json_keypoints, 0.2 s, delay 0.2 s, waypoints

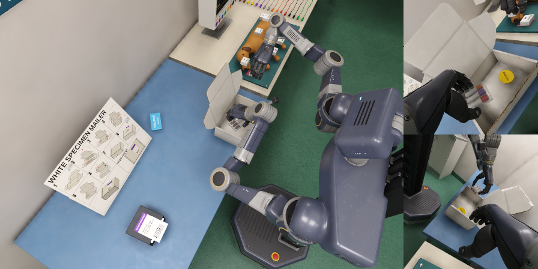R 431 -458 979, 0 10 -99, -3 99 10, 71, tips 15 4 125, 21 89 125, 4 90 125, -13 89 122, -27 92 108. L 417 -167 940, 0 1 -100, -93 37 1, 47, tips 15 -14 124, 21 -76 125, 4 -77 125, -12 -77 121, -27 -73 109. Base. Camera 279 459 1923, 23 -42 -88, -88 -47 0
{"right": {"points": [431.0, -470.3, 1098.5, 432.0, -503.0, 974.5, 429.3, -413.0, 983.8], "thumb": [14.6, 3.7, 124.9], "index": [20.8, 89.0, 125.4], "middle": [3.7, 89.5, 125.3], "ring": [-12.7, 89.4, 121.8], "little": [-27.1, 91.6, 108.3]}, "left": {"points": [417.1, -168.4, 1060.0, 385.4, -154.8, 940.3, 448.0, -179.7, 939.8], "thumb": [14.8, -14.2, 124.3], "index": [21.0, -76.4, 125.1], "middle": [3.7, -76.7, 125.3], "ring": [-12.0, -76.6, 121.3], "little": [-27.1, -73.0, 109.4]}, "base": [0.0, 0.0, 0.000]}

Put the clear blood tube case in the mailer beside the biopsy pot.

{"right": {"points": [430.9, -470.6, 1098.8, 432.4, -502.9, 974.7, 429.0, -413.2, 984.1], "thumb": [14.7, 3.8, 124.9], "index": [20.7, 89.7, 125.9], "ring": [-12.7, 90.3, 121.6], "little": [-27.1, 91.2, 108.1]}, "left": {"points": [421.2, -204.1, 1001.7, 396.5, -193.1, 881.8, 445.1, -214.4, 881.6], "thumb": [13.9, -29.4, 122.3], "index": [20.9, -69.3, 124.1], "middle": [4.0, -72.4, 124.3], "ring": [-12.0, -75.6, 121.3], "little": [-27.1, -72.9, 109.4]}, "base": [0.4, 0.6, 0.001]}
